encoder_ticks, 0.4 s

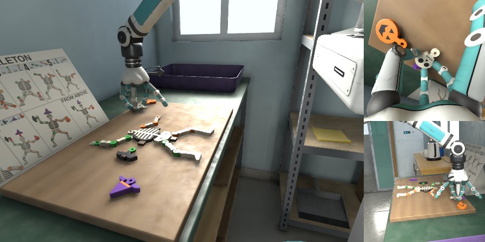R joints 16 67 59 0 54 -90, 727 -190 44, 0 0 -100, 28 96 0, 39, tips 0 -28 147, 110 -36 131, 16 22 147, -16 22 147, -108 -35 134. Torso joints 712. Base. Camera 270 527 325, 33 -86 -39, -94 -35 -4
2229,2809,2720,2049,2660,1026,39,0,-28,147,110,-36,131,16,22,147,-16,22,147,-108,-35,134,712,0,0,2048

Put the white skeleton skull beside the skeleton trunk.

2212,2762,2773,2049,2654,1042,24,0,-24,145,103,-33,136,13,18,145,-14,19,146,-107,-35,135,713,0,0,2048
